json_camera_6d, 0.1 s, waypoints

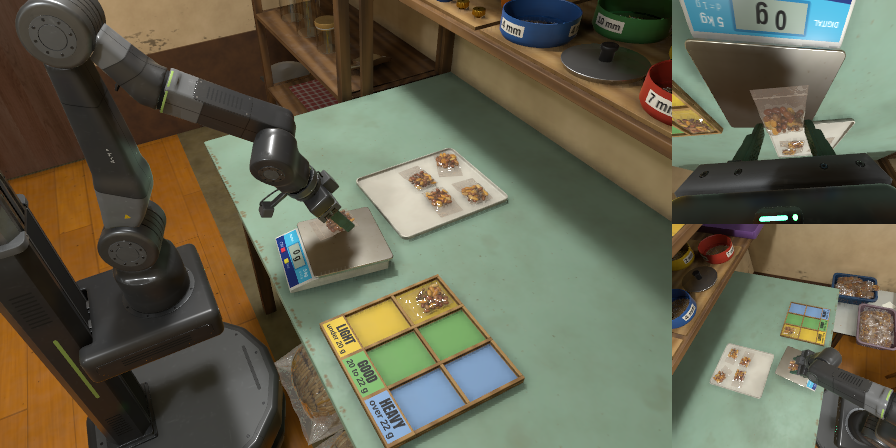R 10 -17 1029, 53 44 73, -43 -60 67, 57. Base. Camera 781, -5 -73 -68
{"arm": {"position": [0.010, -0.017, 1.029], "rotation": [-0.731, 0.669, 0.133, -0.428, -0.602, 0.674], "gripper": 0.057}, "base": [0.000, 0.000, 0.000]}

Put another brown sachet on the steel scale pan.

{"arm": {"position": [-0.005, 0.008, 1.021], "rotation": [-0.717, 0.681, 0.145, -0.434, -0.601, 0.671], "gripper": 0.054}, "base": [-0.001, -0.001, 0.000]}
